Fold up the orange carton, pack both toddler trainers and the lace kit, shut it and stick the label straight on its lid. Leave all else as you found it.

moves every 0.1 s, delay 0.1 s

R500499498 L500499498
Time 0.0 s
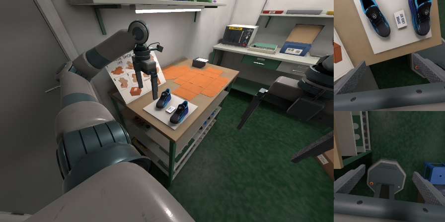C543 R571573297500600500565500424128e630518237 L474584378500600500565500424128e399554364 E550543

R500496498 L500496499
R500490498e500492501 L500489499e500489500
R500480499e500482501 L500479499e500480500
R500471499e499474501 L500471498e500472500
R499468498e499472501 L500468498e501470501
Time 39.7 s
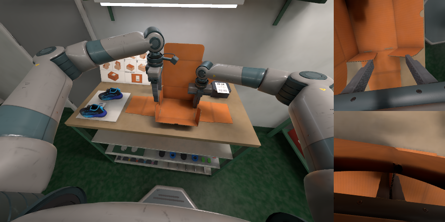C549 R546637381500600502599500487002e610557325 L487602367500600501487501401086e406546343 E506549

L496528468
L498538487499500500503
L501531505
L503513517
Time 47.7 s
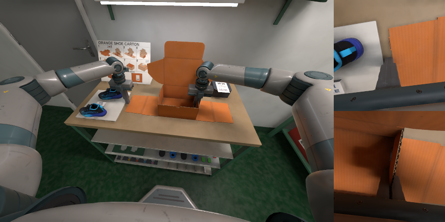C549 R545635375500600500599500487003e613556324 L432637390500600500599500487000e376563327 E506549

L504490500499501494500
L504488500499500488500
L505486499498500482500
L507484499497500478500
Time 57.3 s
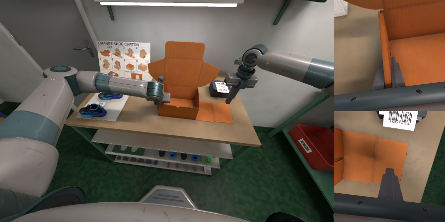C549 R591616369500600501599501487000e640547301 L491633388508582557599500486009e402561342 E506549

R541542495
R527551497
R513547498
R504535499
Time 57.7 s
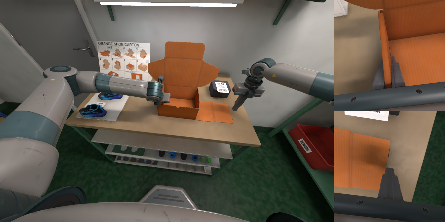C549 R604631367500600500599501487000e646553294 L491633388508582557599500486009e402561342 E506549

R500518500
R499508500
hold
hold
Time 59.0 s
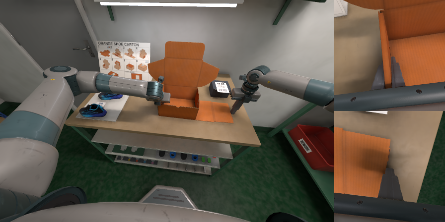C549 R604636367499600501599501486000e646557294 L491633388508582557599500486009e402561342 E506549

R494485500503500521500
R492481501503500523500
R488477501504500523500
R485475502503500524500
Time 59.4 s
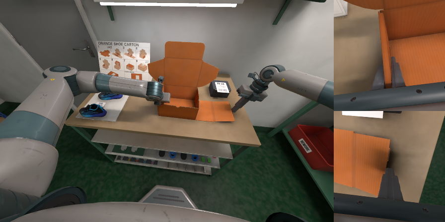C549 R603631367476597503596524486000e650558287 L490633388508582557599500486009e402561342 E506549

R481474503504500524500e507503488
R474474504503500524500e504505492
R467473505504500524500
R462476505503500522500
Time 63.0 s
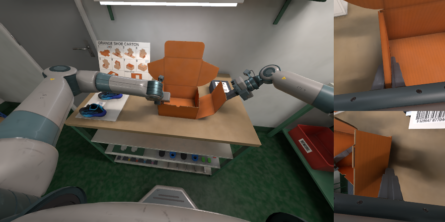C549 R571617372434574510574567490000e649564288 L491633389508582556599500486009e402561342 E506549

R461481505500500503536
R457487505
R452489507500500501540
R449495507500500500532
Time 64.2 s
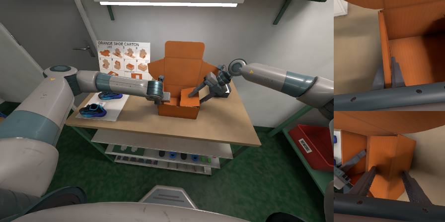C549 R540618377445583508582556489070e634558307 L491633389508582556599500486009e403561342 E506549

R506516502506502473483
R507517504512503472500
R506518506517503472490
R507519508520505472500
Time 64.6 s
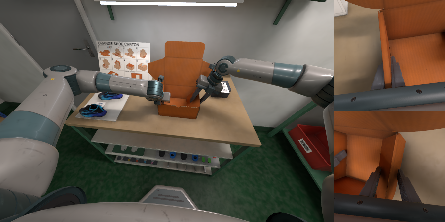C549 R543623377472595513595529489044e626549315 L491633389508582556599500486009e403561342 E506549

R508520510522506474490
R510516510524506480500
R509513510525503488488
R508509506521501494500e501510500
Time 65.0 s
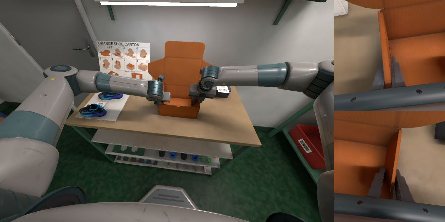C549 R545629380502593537599503487025e618545320 L491633389508582556599500487009e403561342 E506549

R505508504516500497485
R504505502509500498500
R501505502505501499500
hold
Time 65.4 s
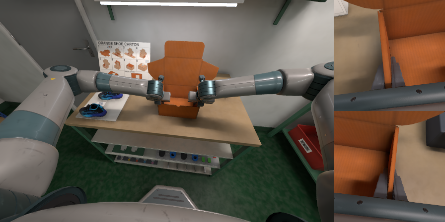C549 R546630381507583555599500487009e618547320 L491633389507582556599500487009e403561343 E506549

R501507502503501500497
R501513503504501499500
R501520504506501499500
R502526506507501499507
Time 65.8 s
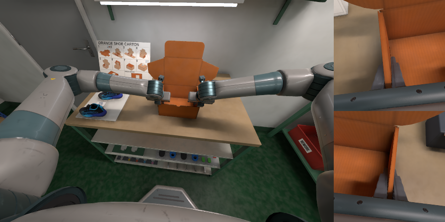C549 R547630382507582556599500487009e618547321 L491633389507583556599500487009e403561343 E506549

R502530506507501499500
R502526506
hold
hold
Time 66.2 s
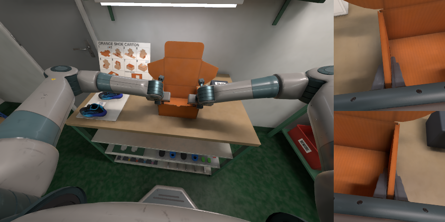C549 R547633383507581559599500487010e618550322 L491633390507583556599500487009e404561344 E506549

R502522506507501499510
R502521506507501499503
hold
hold
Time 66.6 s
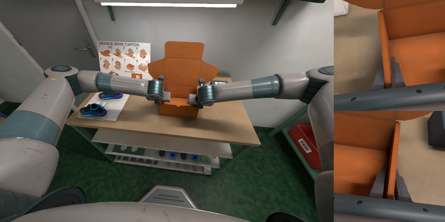C549 R546633383506581558599502487018e619550322 L491633390507582556599500487009e403561344 E506549

hold
hold
R503507504504502498515 L501501502503501500519
R503493501500502498500 L502492503502501500500e498494500
R503471501 L502472500e496482500
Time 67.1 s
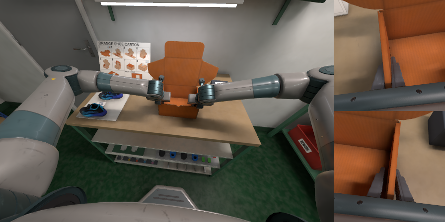C549 R546633382506583556599502487028e619550321 L491633389507583556599500487024e404561343 E506549

R502448501502501498500 L500451496502501499500e496468500
R500431497 L499433489
R500427495 L497429486
R502428497e503457490 L494431487500500500500
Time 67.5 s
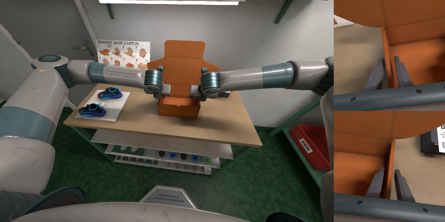C549 R547616381508582556599500486028e619541318 L491617387508582557599500486028e402552341 E506549

R504433499500501501503e504459488 L488437491499501501500
R508444500497507503500 L471453497497507503500
R510457498495513507500 L455471502495514506505
R511469498492520510500 L441489506492521508500
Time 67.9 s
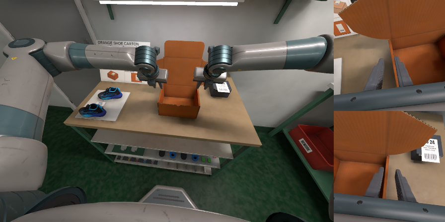C549 R548595381508583555598502482031e621527314 L485597384509583555598502482031e397539339 E506549

R510477498490524512500 L436500509491526509509e444498466
R511482498489526513500 L434506510490528510500
R512484498489527513503 L434508511490530511509
R514485497489527514500 L435508511489530511500
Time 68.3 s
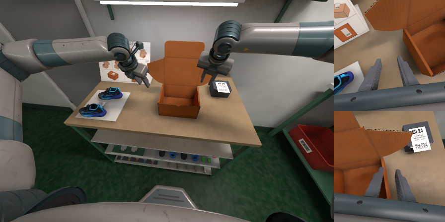C549 R553587381510590543589511456033e622523313 L464597388514589543588508453051e378538328 E506549

R514485497489527514500 L435509512489530512509
R514485497489527514500 L435510513489530512500
R514486498489527514500 L435511515490531512509e493503494
R515486498489527513500 L435512516490531512500e499501499
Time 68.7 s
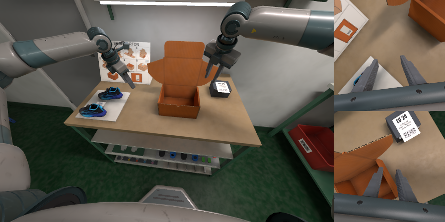C549 R557582380506596528568517428034e622522312 L442601392514596525565510425069e368540320 E506549

R515486497489527514504 L435512517490531512509
R515485497489527514500e503500498 L435512517489531512500
R515485497489527514500e504499497 L435512517490530512500
R515485497488527513500 L436512517491526510500
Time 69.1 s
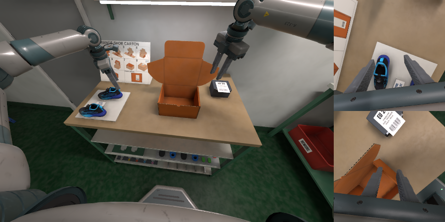C549 R562577379496599514538514409038e624522310 L419605398508599508532505406078e368540320 E506549

R515486498489527513500 L438512516494520508500
R514486499489527514500 L456508511496512506500
R515486501489526514505 L477504505
R519484509491522512500
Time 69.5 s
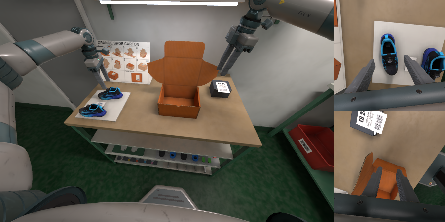C549 R567573379484599504506505400038e627522308 L401609403501600499511499401078e371542322 E506549

R523484519493517509504
R522491537496511505500
R516499548
R509504540
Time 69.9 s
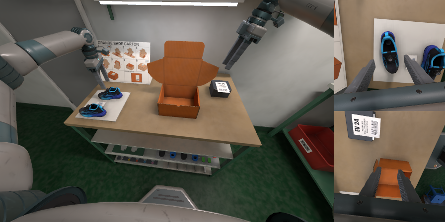C549 R573568388473596500486496401044e625523310 L400609404500600500510500400078e371542323 E506549

hold
hold
hold
hold
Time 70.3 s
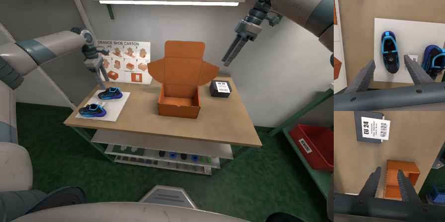C549 R575569395474596499486496401044e617524315 L400609403500600500510500400078e371542322 E506549

hold
R500500500 L500500500
L499502499
L496515498501503500500
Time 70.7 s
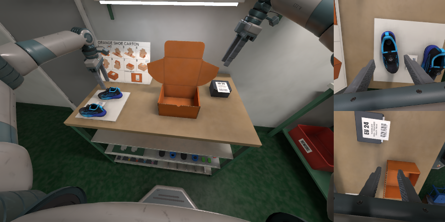C549 R575569395474597500486496401044e617524316 L400609404500600500510500400078e371542323 E506549

L493530496501505499500
L494544496
L496548497e502519504
L499541499500501500500e505517506
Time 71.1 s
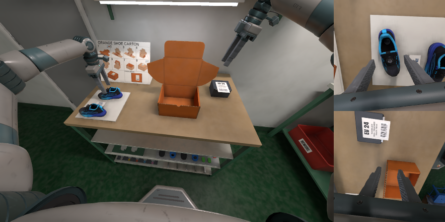C549 R575569396474597500486496401044e617524316 L398619403500600500506500400078e370546322 E506549

L500529499
L501515499
hold
hold
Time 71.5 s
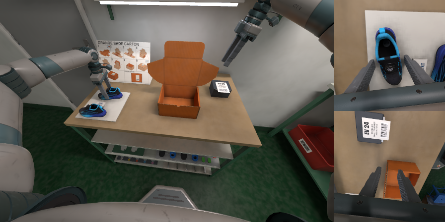C549 R575570395474597500486496401044e617524316 L398630403500600500505500400078e370551322 E506549

L501499499500500500460
L501499499500500500460
L501499499500500500460
L501499499500500500490
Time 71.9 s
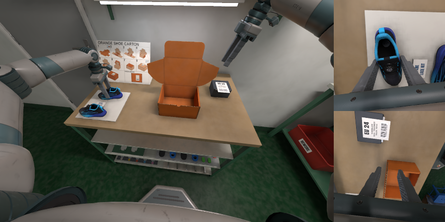C549 R575570396474597500486496401044e618524316 L398630403500600500505500400058e370551322 E506549

L501499499500500500490
L501499499500500500490
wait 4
L500476499
L501454498
L505435498
L511434494e505472502
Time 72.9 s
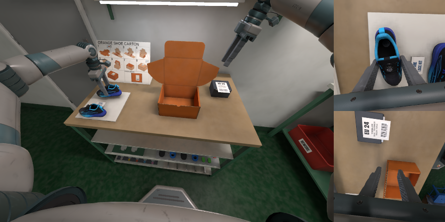C549 R575570395474597500486496401044e618524315 L398621403500600500505500400058e370549322 E506549

L526443491e508473503
L541456488501501500500e510479506
L555473485501502500500e513486509
L562485482501503500500e514491510
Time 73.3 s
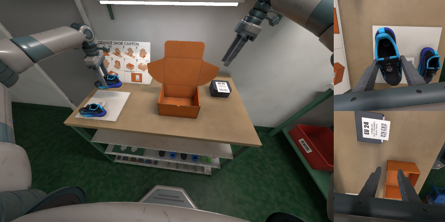C549 R575569396474597500486496401044e617524316 L407603400500600501505501400058e371539322 E506549

L564492481501503500500
L565495480502504500500
L566495481502504500500
L566496481502504499500e525495517
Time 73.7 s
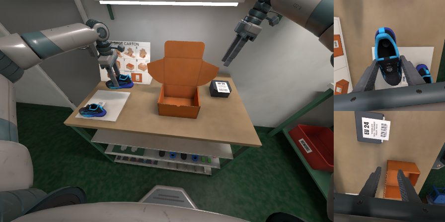C549 R575569396474597500486496401044e617524316 L428600395499600503501503400058e375537325 E506549

L566496483502504499500
L566497484502504499500
L566497486502504499500
L567497488502503499500e541497523
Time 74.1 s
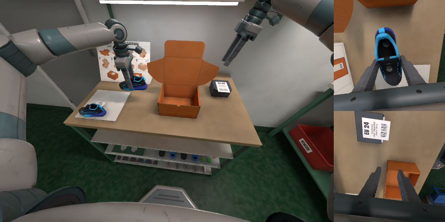C549 R575569396474597500486496401044e617524316 L451599389500600506496506400058e383534330 E506549

L567498490502503499500e544494522
L567498492502503500500
L567499493502504500500
L568499494502504500500
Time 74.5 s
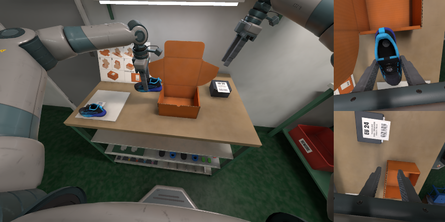C549 R575569395474597500486496401044e617524316 L473599386500600508493508401058e397533337 E506549

L567500496502503499500
L567500498502503499500e557500515
L567501501e561500513
L567501502e565501511
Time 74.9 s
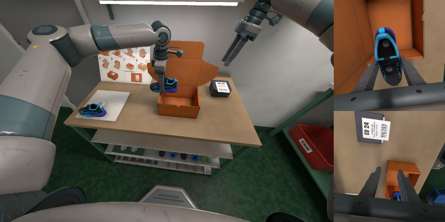C549 R575569395474597500486496401044e617524316 L496600386501600510489510401058e415532344 E506549

L567502504e567504508
L563502504e565506505
L544501503e546505502
L523499501
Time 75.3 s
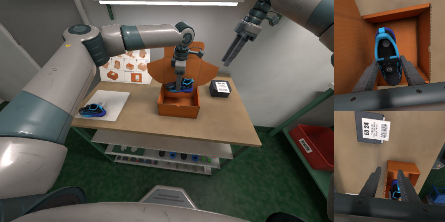C549 R575570395474597500486496401044e617524316 L518601387501600509488509401058e437533347 E506549

hold
L498498499
hold
hold
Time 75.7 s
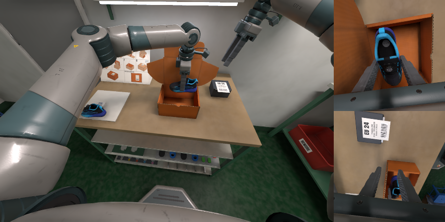C549 R575569395474597500486496401044e617524316 L522601388501599510488510401058e443533347 E506549

hold
hold
L498498498
hold
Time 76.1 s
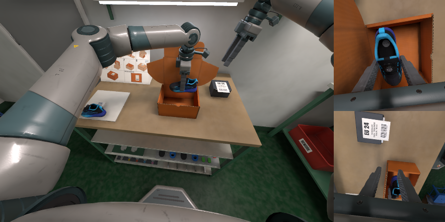C549 R575570395474596500486496401044e617524315 L522601388501599510488510401058e442533347 E506549

L497498498
hold
hold
hold
L495501499
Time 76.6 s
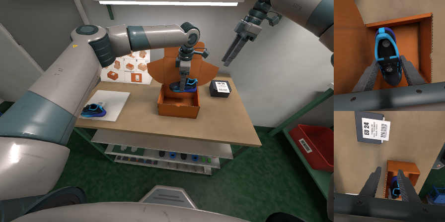C549 R575570395474596500486496401044e617524315 L521601387501599510488510401058e442533347 E506549

L491506499
L491519499
L494532499
L498542499
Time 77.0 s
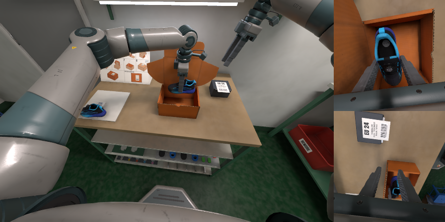C549 R575569395474596500486496401044e617524316 L520604387501599510488510401058e440534347 E506549

L500546499e504526503
L503545499
L504543498
L503537498
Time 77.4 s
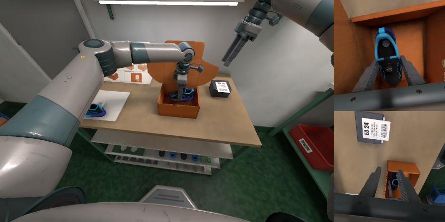C549 R575569395474596500486496401044e617524315 L520620387501599510488510401058e440542348 E506549

L501529498501500500512
L499517499
L499507499
hold
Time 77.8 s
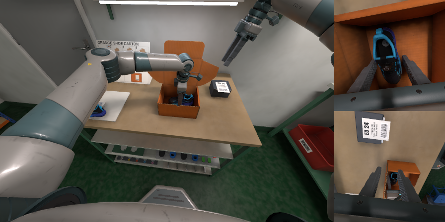C549 R575569395474596500486496401044e617524315 L521629387501599511488511401070e442549348 E506549

hold
hold
L499476497
L498453495e499474499
L496434494e494462497
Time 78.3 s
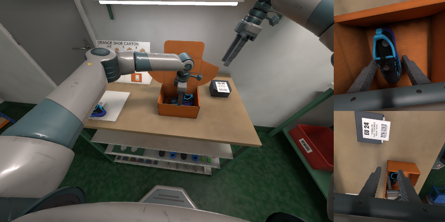C549 R575569395474596500486496401044e617524315 L521626387501599511488511401070e442549348 E506549

L490432493e490462496
L475444492e477471496
L457458491e460479495
L442477488e445487493
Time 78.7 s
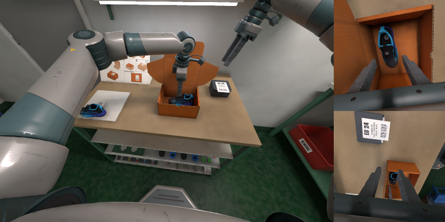C549 R575569395474596500486496401044e617524316 L516605385501599511488511401070e437536348 E506549

L434489484e436494490
L433497478e436500488
L434500473498499500500e437502485
L435501470e437502481
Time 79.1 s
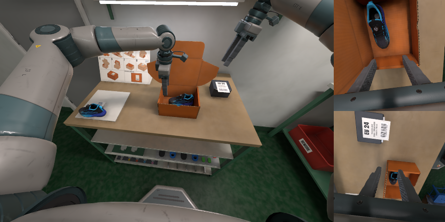C549 R575569395474597500486496401044e617524316 L495601380501599512488512401070e417532344 E506549

L436502468497499500500
L436502467497499501500
L436501466497499501503
L436501466497499501500
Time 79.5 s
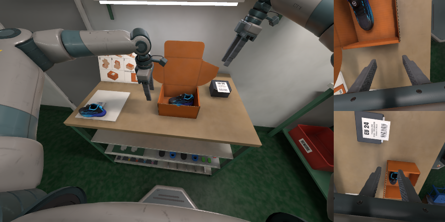C549 R575569395474596500486496401044e617524316 L474602369501600509489509401070e395533337 E506549

L436501468497499501500e444505465
L435502473497499501500e446505462
L433503479497499501500
L432504488
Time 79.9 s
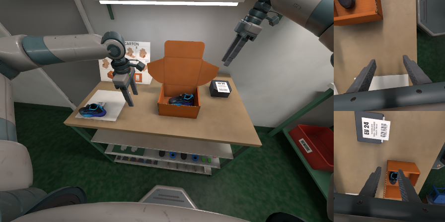C549 R575569396474597500486496401044e617524316 L452602360501600507490507401073e375534325 E506549

L431505496497499500503
L431506502
L431506505497499501500e467512463
L431506506e472509465
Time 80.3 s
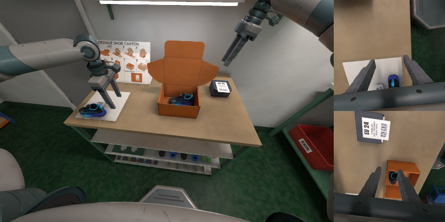C549 R575569396474597500486496401044e617524316 L429604359502600504491504400076e359539310 E506549

L431505507498499501500e476507467
L431505507498499501500
L431506507498499501503
L431506507
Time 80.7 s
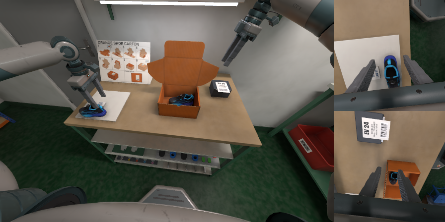C549 R575569396474597500486496401044e617524316 L406607361501600501492501400077e350542298 E506549

L435505507
L454503505
hold
hold
